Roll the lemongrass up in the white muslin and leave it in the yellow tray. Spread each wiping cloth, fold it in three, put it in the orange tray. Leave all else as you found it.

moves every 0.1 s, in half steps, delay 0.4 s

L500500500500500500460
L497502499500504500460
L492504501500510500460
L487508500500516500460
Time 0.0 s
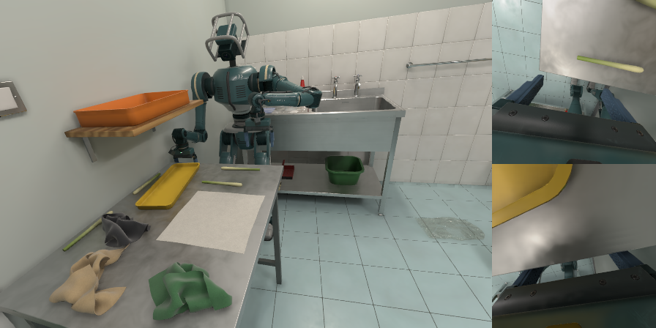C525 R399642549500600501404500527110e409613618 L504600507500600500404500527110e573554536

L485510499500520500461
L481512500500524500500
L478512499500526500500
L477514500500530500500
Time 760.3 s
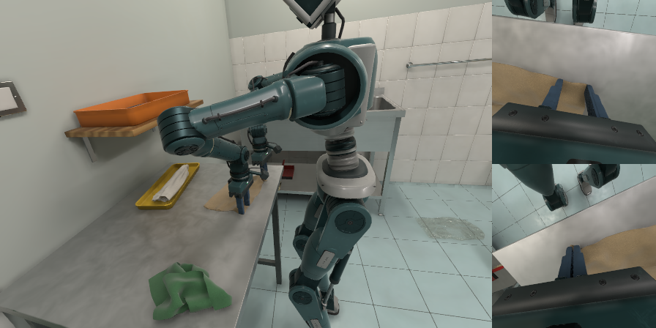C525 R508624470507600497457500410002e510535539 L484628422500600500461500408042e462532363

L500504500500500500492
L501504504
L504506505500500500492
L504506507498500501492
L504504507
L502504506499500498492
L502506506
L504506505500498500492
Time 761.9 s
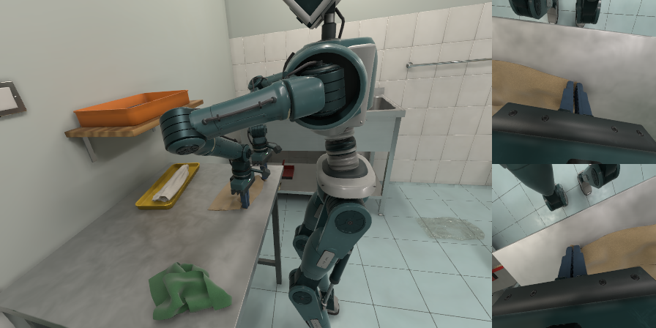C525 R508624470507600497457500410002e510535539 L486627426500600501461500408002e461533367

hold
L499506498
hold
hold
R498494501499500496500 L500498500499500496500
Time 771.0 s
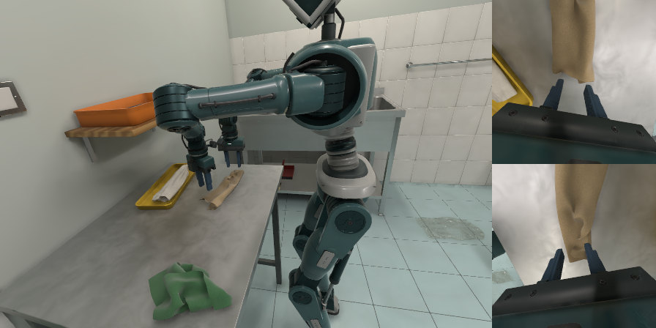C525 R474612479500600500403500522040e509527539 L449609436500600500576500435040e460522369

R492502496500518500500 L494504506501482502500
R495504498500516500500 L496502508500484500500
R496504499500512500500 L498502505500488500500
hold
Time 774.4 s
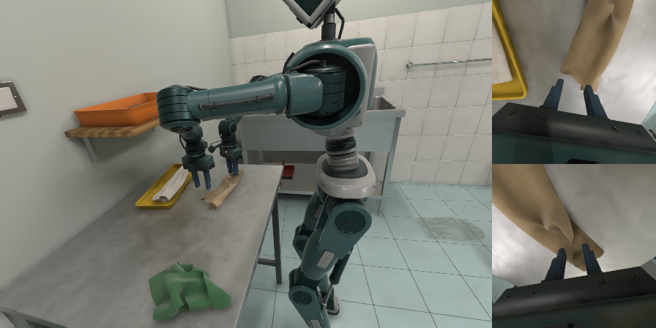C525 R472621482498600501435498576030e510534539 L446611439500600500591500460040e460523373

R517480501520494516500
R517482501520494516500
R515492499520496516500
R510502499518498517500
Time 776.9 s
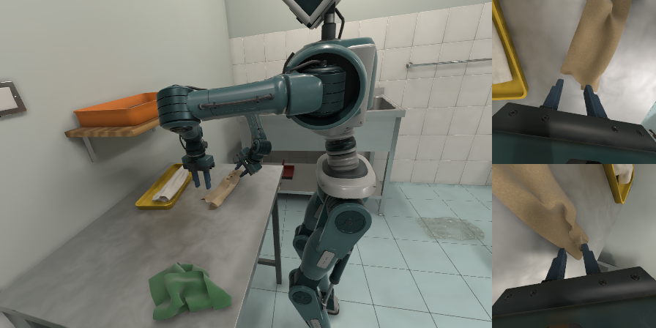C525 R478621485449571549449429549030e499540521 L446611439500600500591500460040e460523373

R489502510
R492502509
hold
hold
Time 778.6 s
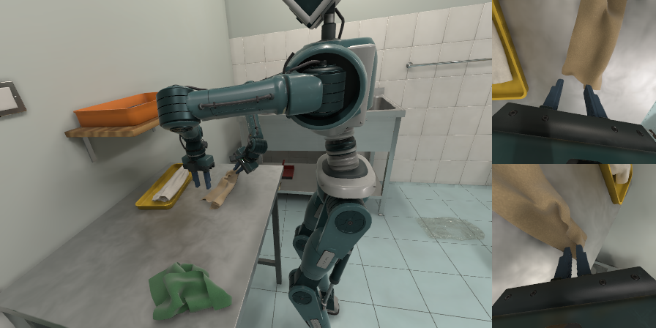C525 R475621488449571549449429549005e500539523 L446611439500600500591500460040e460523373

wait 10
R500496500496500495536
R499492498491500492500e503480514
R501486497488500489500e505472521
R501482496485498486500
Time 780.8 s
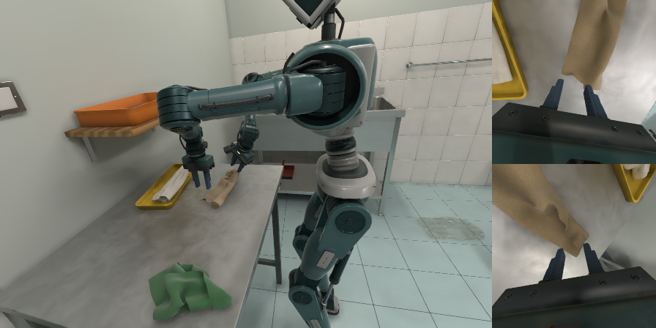C525 R474617488465588533436452560036e505529534 L446611439500600500591500460040e460523373

R496496501482500483500e515484518
R496496501484500484500
R498498501488500489500
R498498501491500492500
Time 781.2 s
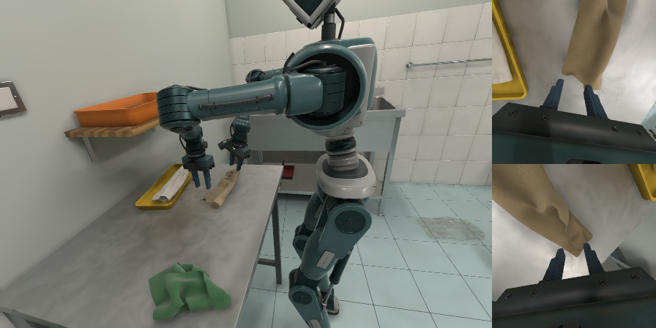C525 R474617488478595521431470566036e509527540 L446611439500600500591500460040e460523373

hold
hold
R500500500499500498500
hold
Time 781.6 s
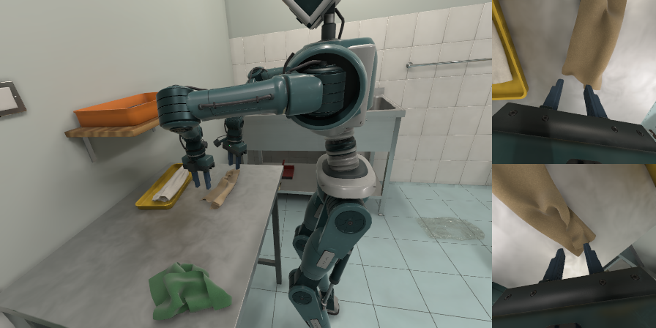C525 R473616489488599511429484568036e511525542 L446611439500600500591500460040e460523373

R500500500500500500500
hold
hold
R499502503497498497500
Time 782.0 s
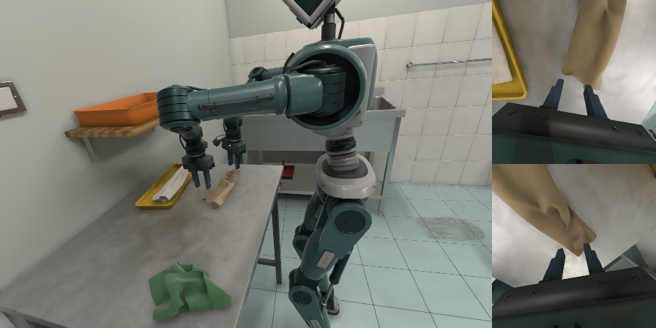C525 R473616489490599509428487568036e511525542 L446611439500600500591500460040e460523373

R497504503494498496500
R495506504493496492500
R493506504492496490500
R491506505490496489500
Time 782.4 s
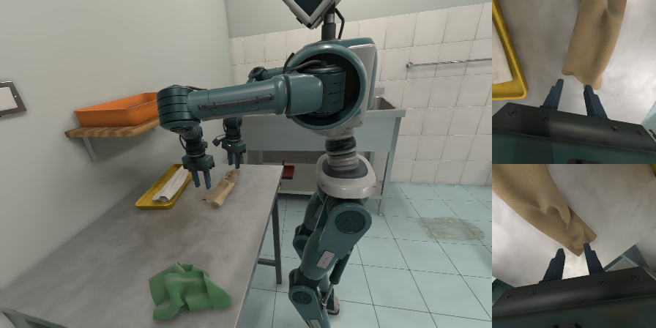C525 R473616489490599509428487568036e511525542 L446611439500600500591500460040e460523373

R493506504490494489500
R492506503490494489500
R492510503490496489500
R494520502490498491500
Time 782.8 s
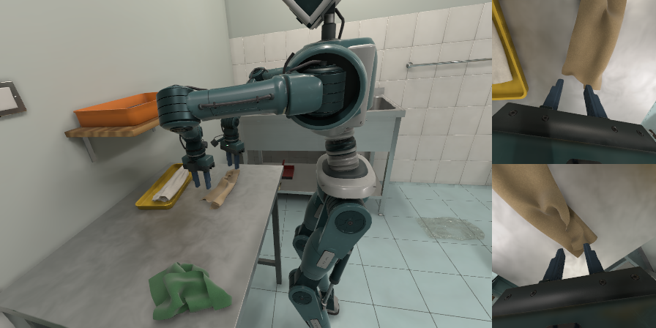C525 R472617490497600503426495567036e512527543 L446611439500600500591500460040e460523373

R497530503491498492500
R499530503493498492500
R500524500496500495500
hold
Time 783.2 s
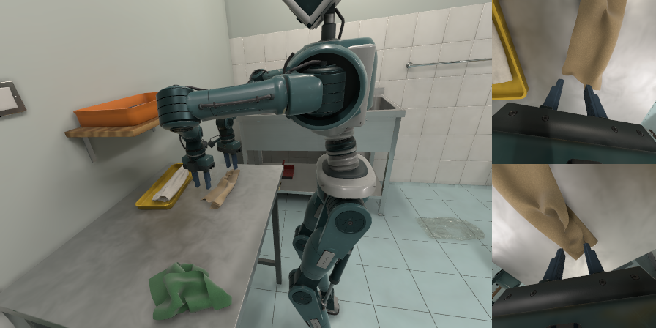C525 R470619490505600496424507564036e512529543 L446611439500600500591500460040e460523373

R500504500
R498500501500500500500
hold
R500500500
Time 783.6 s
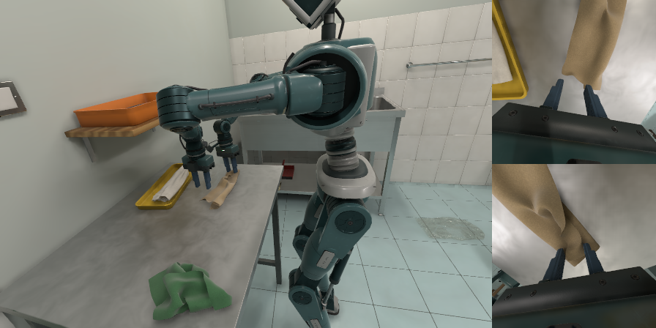C525 R470625491510599492424513563036e512533542 L446611439500600500591500460040e460523373

hold
hold
hold
hold
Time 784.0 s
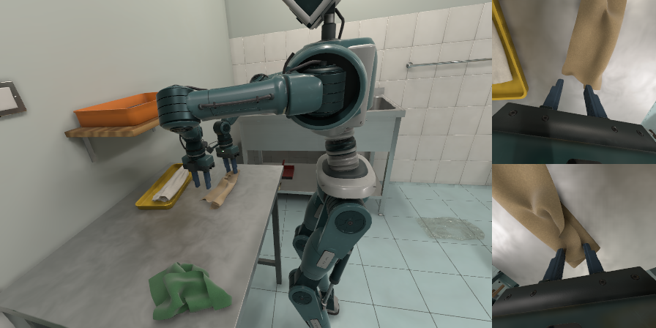C525 R470625491510599492424513563036e512533541 L446611439500600500591500460040e460523373

R502500499
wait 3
R499500503500500500492
R497500503
R495502504499500498492
R495502504499500498492
R495502504498500501492
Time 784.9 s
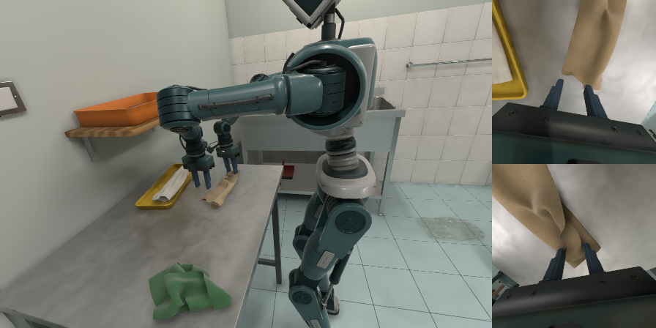C525 R470625491510599492424513563036e512533542 L446611439500600500591500460040e460523373

R495500504498500501492
R494500506500500500493
R494502506500500500495e494494496
R495502504e494494496
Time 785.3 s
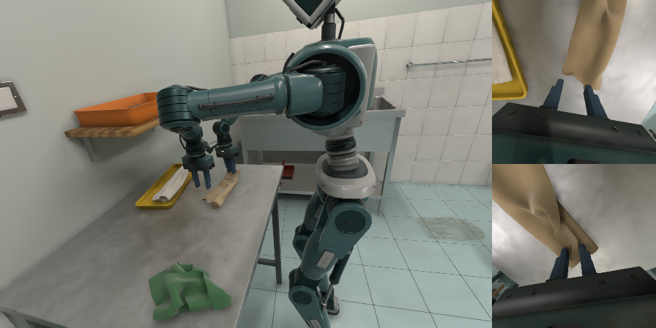C525 R469625491511599491424514563017e512534542 L446611439500600500591500460040e460523373

R497500503500500500497e500498500
hold
R500500500500500500497
hold
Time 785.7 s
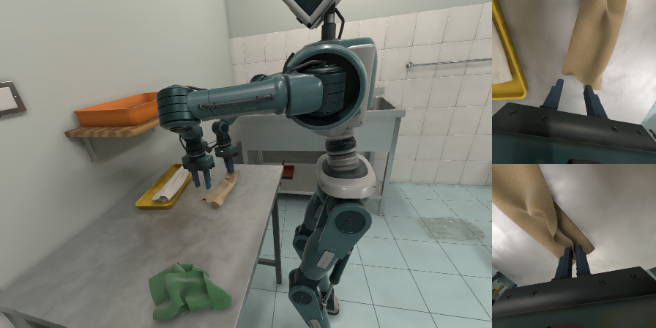C525 R468625493511599491424514563009e511533541 L446610439500600500591500460040e460522373

R500500500500500500497
R500500500
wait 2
R501488497503496501500 L502496493504498499510
R502478495504492505500 L504490486508494497500
R502468493504488507500 L506486479511492496500
R504464492505484509500 L507486477513492495500
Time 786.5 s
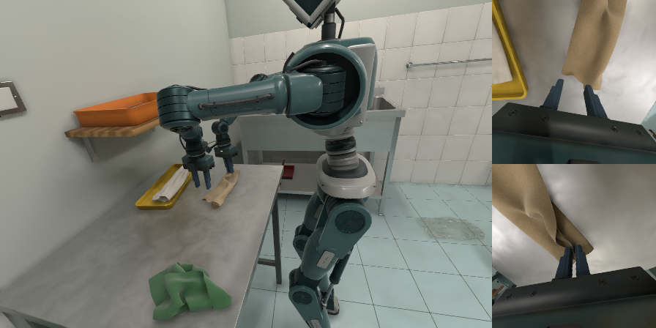C525 R468625493511599491424514563008e511533541 L446611439500600500591500460040e460523373

R504456492507482508500 L505484473515492495500
R505452490509482508500 L507482470516492492500
R506444485509482508500e496458499 L507478466518490492500
R507436483508482506500 L509476465521488493500e523496425
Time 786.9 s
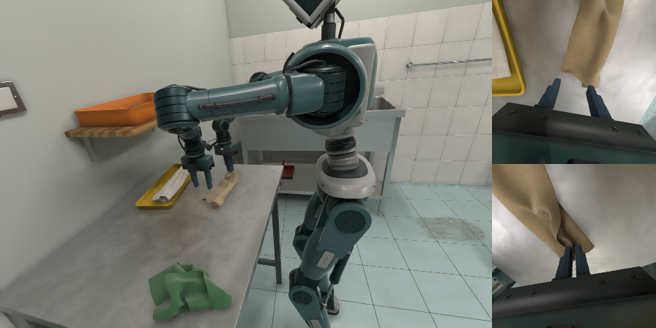C525 R468620492508600494419510558008e512529542 L447608436502600507593501463050e461522364

R508430480507484502500 L510476467523492492500e526496428
R510428480508486497497 L511478471525496492500
R509430478509488495497 L512482475525498492500
R507428478507488496500 L512480479525500492500
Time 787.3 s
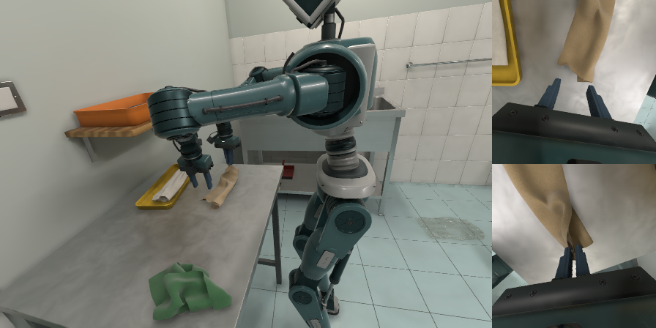C525 R469609489502600500412501547008e511521542 L448604429506598519595500470050e465521349

R507428478507488496500 L512480479525500492500
R507428478508488497500 L512480479525500492500
R507428478508488497500 L512480479525500493500
R507428478508488499500 L512478479525500493500
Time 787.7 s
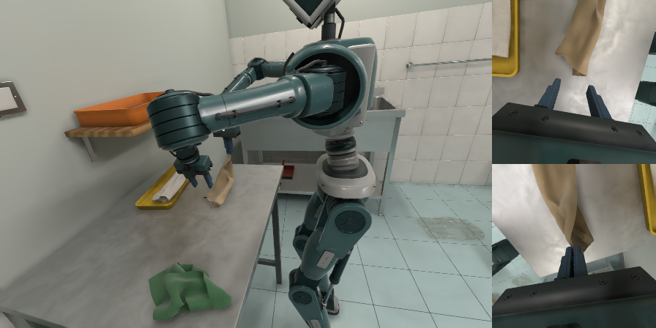C525 R471594485502600506407500538003e510512540 L451600424510592537596500473050e472523336

R506428479508492504500e497452480 L512478479525500493500
R504428480507498508500 L512478479523500492500
R504428480506500511500 L511482483525500492500
R503428478506500513500 L510484492525500492500
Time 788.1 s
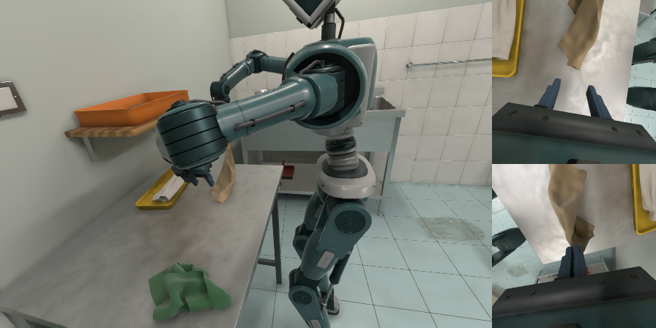C525 R473578481503599512405500530003e508504537 L454595419515583553596500473050e480526325

R501428478506500513500 L511488501525500492500
R502428480506500513500e507454478 L511490507525500493500
R502434480505500513500e511456482 L510494509523500494500
R502440482504500511500e511462482 L510494509519500494500
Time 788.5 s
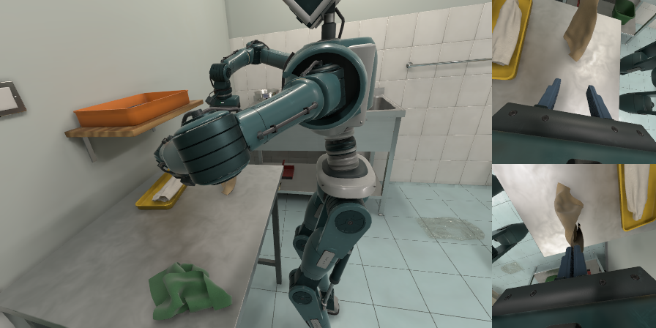C525 R473563476496598517404492527003e509494533 L456591415519571568596500474050e487528319

R501450485505500509500 L510496509517500494500
R501456489504500507500 L507496508515500495500
R501464489503500508500 L506496504511500496500
R500472494502500506500 L504496505510500499500
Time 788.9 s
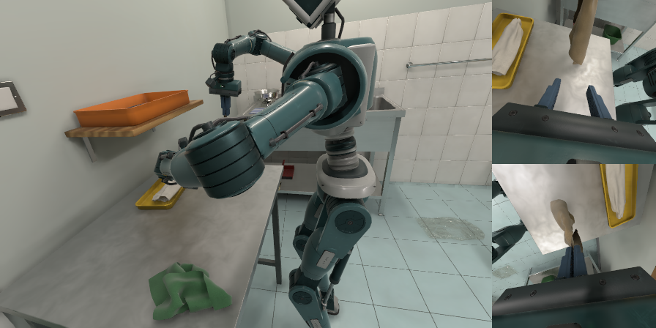C525 R474548472487597521406481527003e511485529 L458589417522558579596500473050e489531317

R501486496
R499496498501500502500
hold
hold
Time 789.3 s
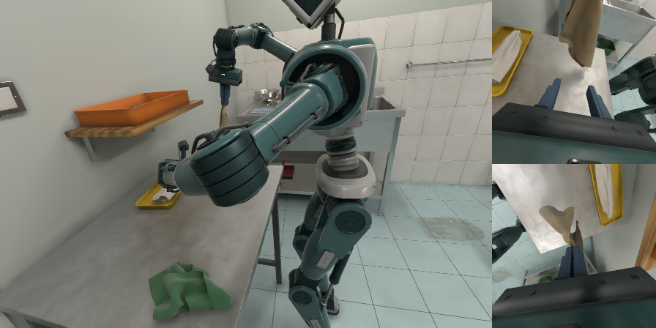C525 R474539469481595523407475526003e512481526 L460588418523549584596499473050e490534317

hold
hold
hold
hold
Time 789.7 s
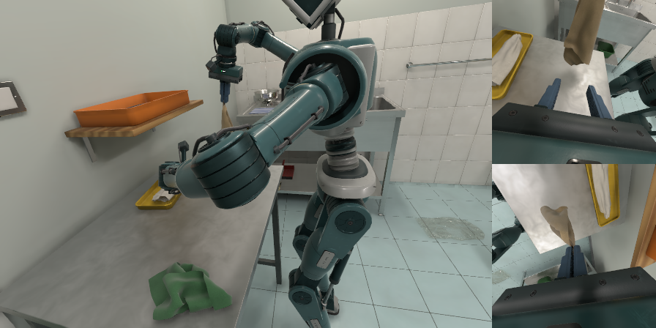C525 R474538469480595524407474526003e512481526 L460588418523547585596500474050e490534317

hold
hold
hold
hold
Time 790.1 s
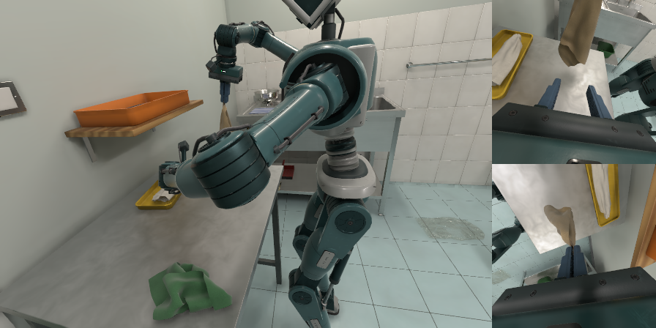C525 R474538469480595524407474526003e512481526 L460588418523547585596500474050e490534317

hold
hold
hold
hold
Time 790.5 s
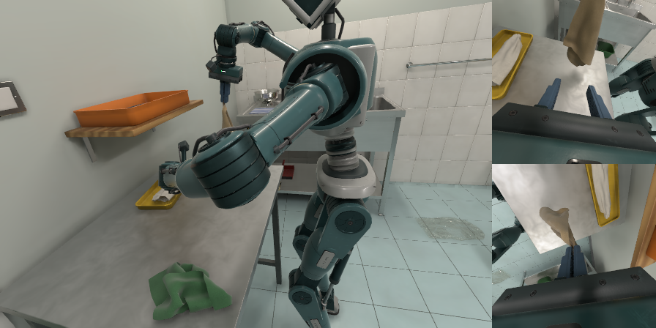C525 R474538469480595524407474526003e512481526 L460588419523547585596500474050e490534317

hold
hold
hold
hold
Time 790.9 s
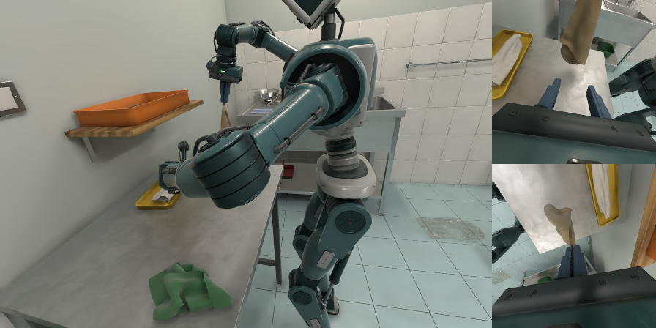C525 R474538469480595524407474526003e512481526 L460588419523547585596500474050e490534317

hold
hold
hold
hold
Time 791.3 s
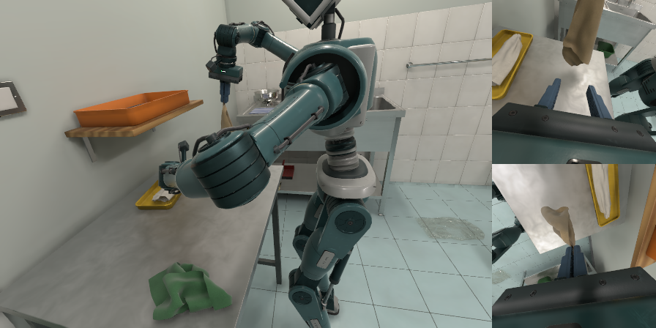C525 R474538469480595524407474526003e512481526 L460588419523547585596500474050e490534317

hold
hold
hold
hold
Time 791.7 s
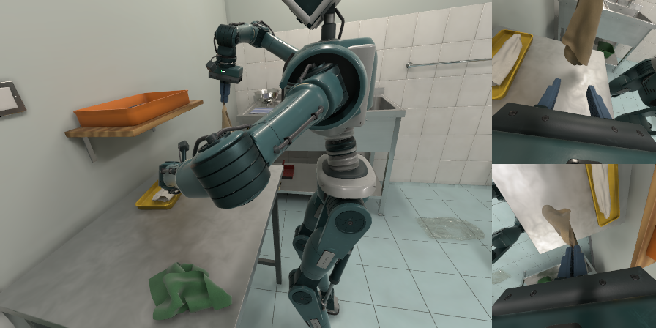C525 R474538469480595524407474526003e512481526 L460588418523547585596500474050e490534317

hold
hold
hold
hold
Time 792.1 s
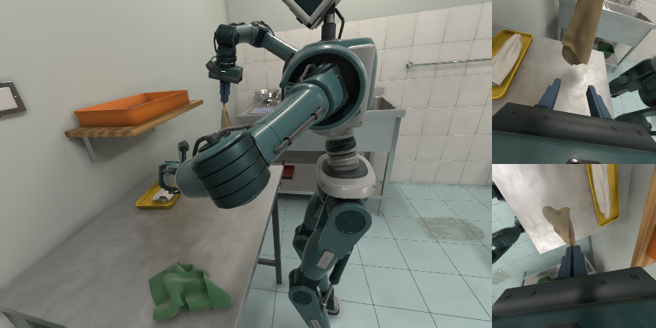C525 R474538469480595524407474526003e512481526 L460588418523547585596500474050e490534317

hold
hold
hold
hold
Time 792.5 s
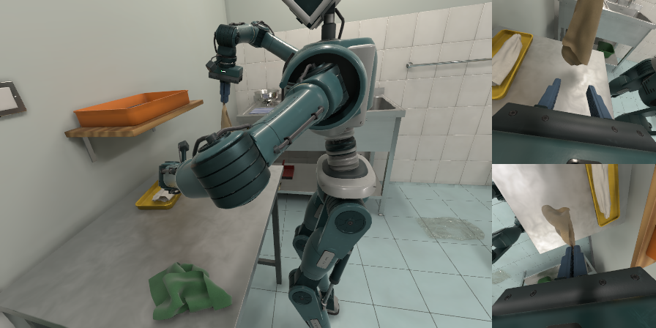C525 R474538469480595524407474526003e512481526 L460588418523547585596500474050e490534317

hold
hold
hold
hold
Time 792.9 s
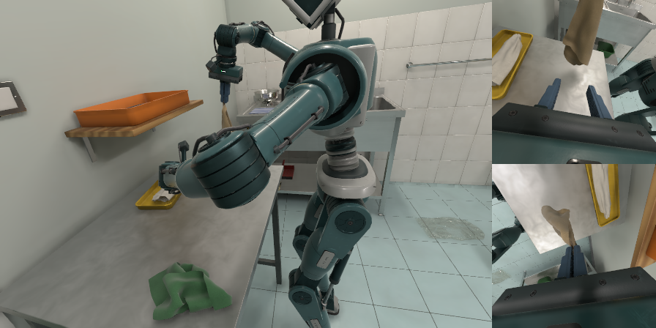C525 R474538469480595524407474526003e512481526 L460588419523547585596500474050e490534317

hold
hold
hold
hold
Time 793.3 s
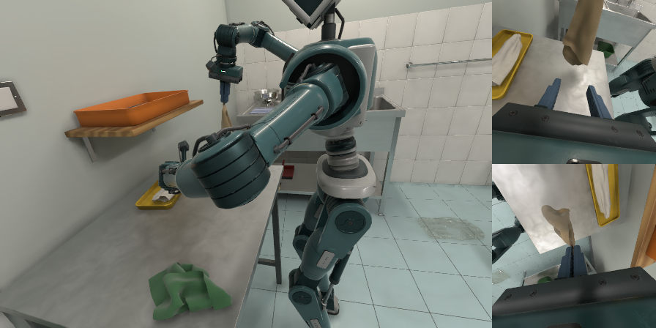C525 R474538469480595524407474526003e512481526 L460588419523547585596500474050e490534317

hold
hold
hold
hold
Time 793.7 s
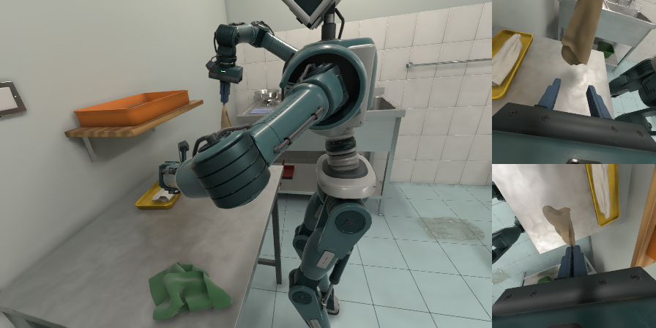C525 R474538469480595524407474526003e512481526 L460588419523547585596500474050e490534317

hold
hold
hold
R500500500500496500500 L503500501500502500500
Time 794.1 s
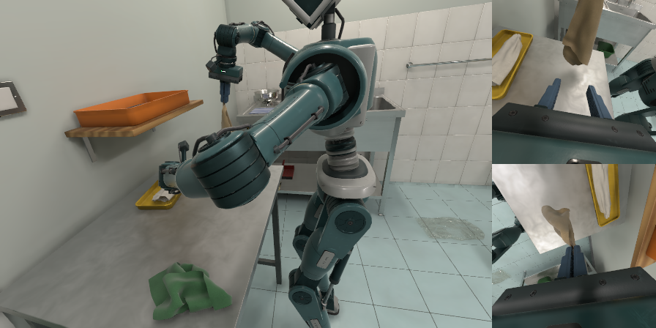C525 R474538469480595524407474526003e512481526 L460588419523547585596500474050e490534317

R500500500500490500500 L503500503500506500500
R500500500500486500500 L501500504500506500500
R498500501500484500500 L502502506500506500500
R498500501500480500500 L502502506500508500500
R500500500500478500500 L504502505500510500500
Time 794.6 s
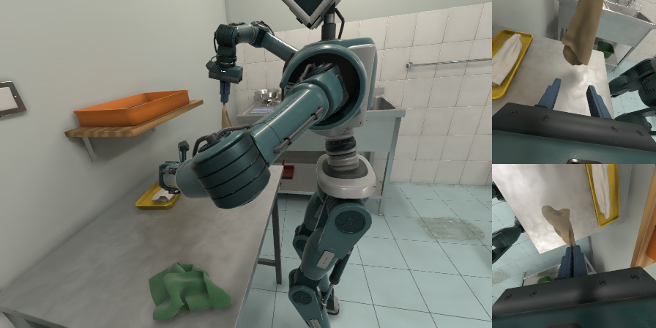C525 R474538469480595523407474525003e513481527 L460588419524547585596500473050e490534317

R500500500501478502500 L504500507500510500500e486500513
R500500500501478502500 L504500507500510500500e484494514
R500500500500478500500 L502502506500510500500e486500513
R500500500500478500500 L502502506500510500500
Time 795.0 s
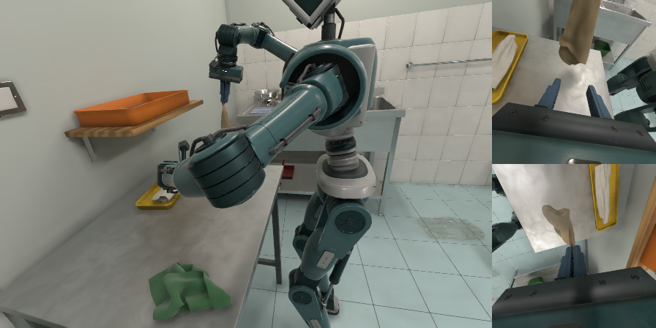C525 R474538469477595520404475512003e513482529 L460588420529547583594500467050e488535319

R500500500500478500500 L504502507499510498500
R500498500500478500500 L504502507500510500500
R501500502500476500500e508502512 L504502507500510500500
R501500502500476500500 L504502505500508500500
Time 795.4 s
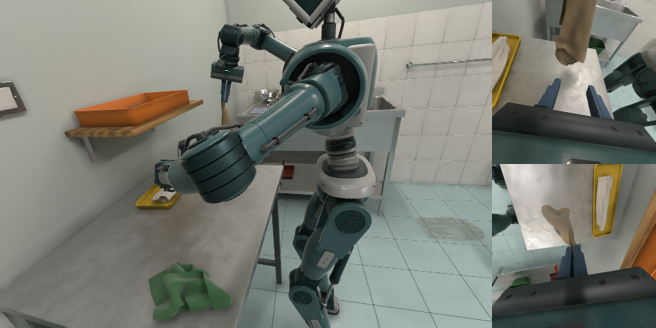C525 R474538469474595517403474496003e514484531 L461588421535547581592500460050e485535322

R500500500500478500500 L502502506500508500500
R500500500500478500500 L502502506500510500500
R500500500500480500500 L502500506500510500500
R502500499500484500500 L504500505500508500500
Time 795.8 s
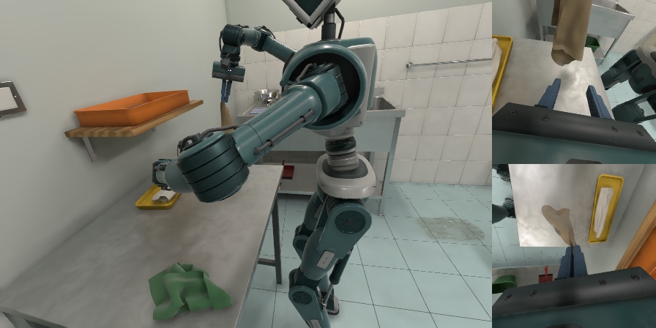C525 R474538469472595512405474480003e516485534 L462589422541547578589499454050e482535324

R502500499500488500500 L503502503500504500500
R499500498500490500500 L501502502500504500500
L501500502
hold
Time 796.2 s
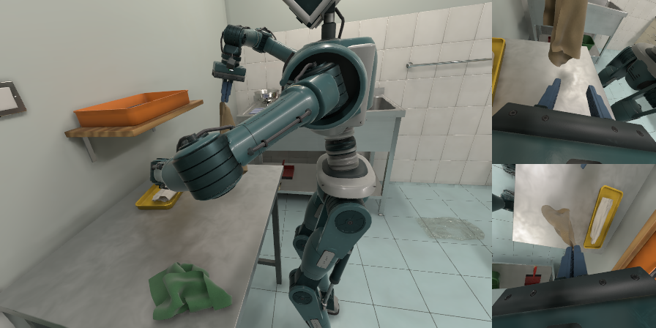C525 R474538469470595507410474466003e516487536 L463589424547547575585500447050e480536327

hold
hold
hold
hold
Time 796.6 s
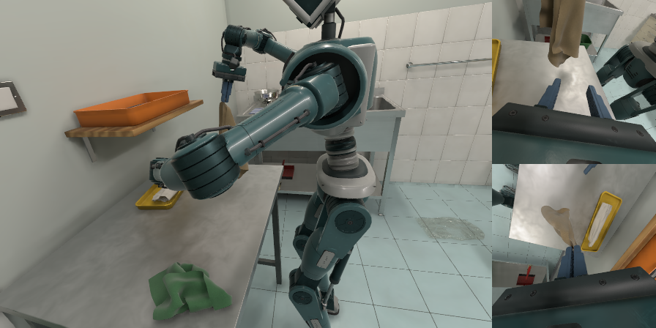C525 R474538469470595506412474461003e516487537 L463589424548547574584500445050e479537328

hold
hold
hold
hold
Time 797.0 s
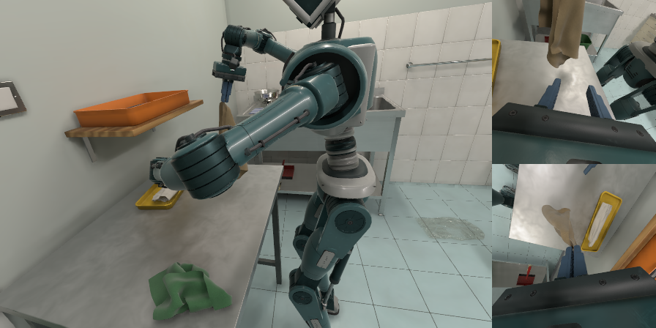C525 R474538469470595506412475461003e516487537 L463589424548547574584500446050e479537328

hold
hold
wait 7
R500500500500494500500 L501500504
R500500500500490500500 L502500506502500499500
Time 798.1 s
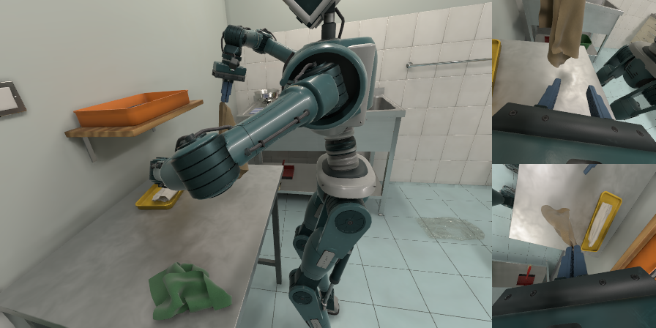C525 R474538469470595506412475461003e516487537 L463589424548547574584500446050e480537328

R501500502501486502500 L503500509
R500498500501484502500 L503500509503500497500
R500498500500482500500 L504500511
R498500501500480500500 L505500513504500499500
R498500501500478500500 L505500515504500499500
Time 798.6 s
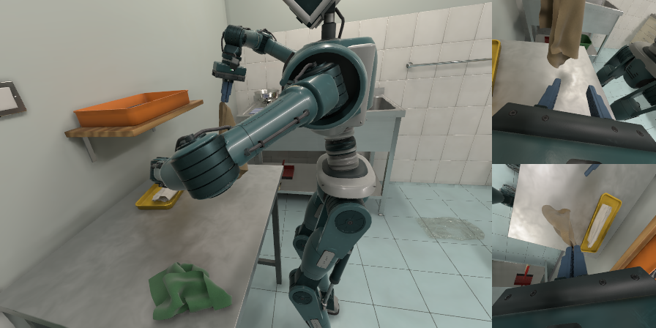C525 R474538469470595504414474457003e517488538 L463589425548546574584500446050e479537328

R500500500500476500500 L507500514503500497500
R500500500500476500500 L505500515505500496500
R500500500500476500500e507506508 L505500515
R500500500500476500500 L505500515504500499500
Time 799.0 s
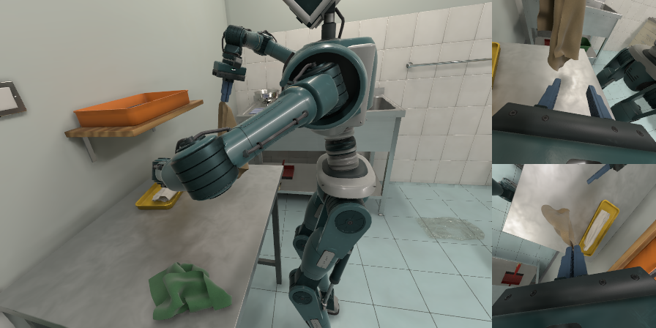C525 R474538469469595500421474445003e518490540 L464589428549544575584500446050e479539329

R500500500500478500500 L505500515503500497500e499518509
R500500500500478500500 L505500515505500496500
R500500500501476502500 L505502515
R500500500501476502500 L505502515504500499500
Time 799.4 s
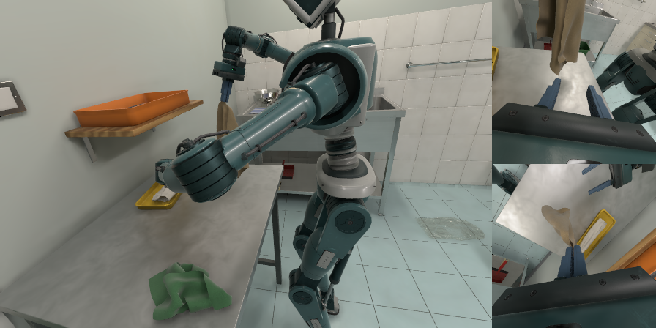C525 R474538469470595495432475432003e519492542 L465589431550541576584500445050e478540331

R500500500500476500500 L507500514504502499500
R500500500500476500500 L505500515505502496500e503520508
R500500500500476500500 L505500515505500496500e504522507
R500500500500478500500 L507500514e503518508
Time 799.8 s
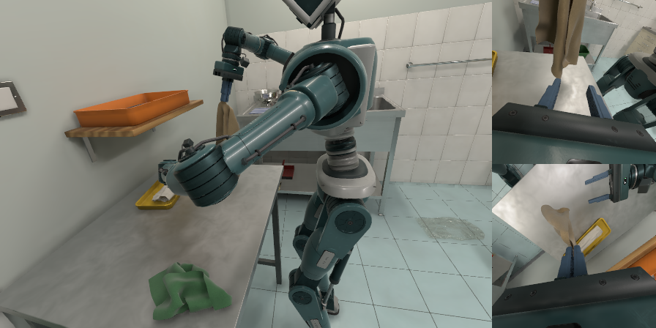C525 R474538469471595490445474421003e520495544 L466589434551538578584500445050e478543333

R500500500500480500500 L505498515504500499500e500510506
R500500500500482500500 L505500513e500510506
R500498500500484500500 L503502509503500497500e502512506
R500498500500488500500 L503500508e504514505
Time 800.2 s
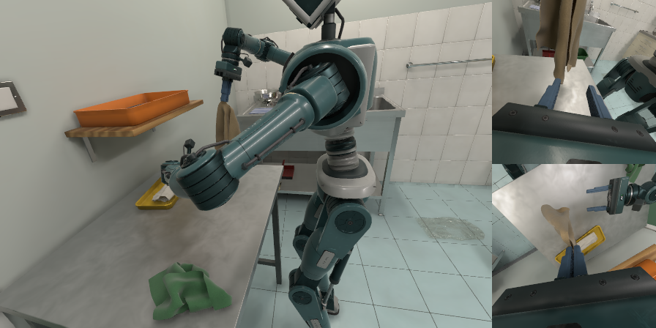C525 R474538469473595485459474412003e520497545 L468589437552534578583500445050e478547334

R502500499500492500500 L502500506e503512503
R502500499500494500500
R500500500
hold
